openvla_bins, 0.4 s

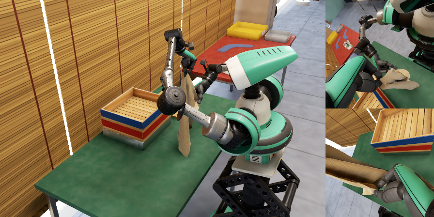R 175 -31 1656, -5 81 -58, -82 30 48, 0, tips 15 36 125, 17 49 125, 7 43 66, -10 40 59, -21 40 53. L 117 -161 1552, -10 90 42, -78 19 -60, 0, tips 7 -45 123, 18 -47 124, 6 -45 63, -10 -43 56, -22 -42 51. Base. Camera 1095, -1 -86 -51

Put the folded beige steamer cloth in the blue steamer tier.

127 116 126 142 129 130 0 128 128 128 128 128 128 128 129 126 128 128 128 128 129 127 125 127 125 132 113 112 1 128 128 128 128 128 128 128 128 128 128 128 128 128 128 128 128 128 128
